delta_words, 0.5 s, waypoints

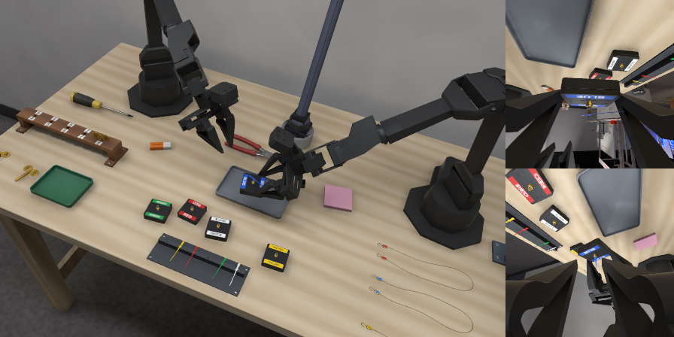R -4 663 697, 48 77 -43, 69 -3 72, 27. L 82 726 643, -74 66 11, -15 -1 -99, 55. Camera 849, 7 72 69, 100 -9 0

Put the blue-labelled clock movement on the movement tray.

R left 69 up 23 away 60 cw 1 open 39 L right 17 down 42 away 64 cw 1 tipright 1 close 10
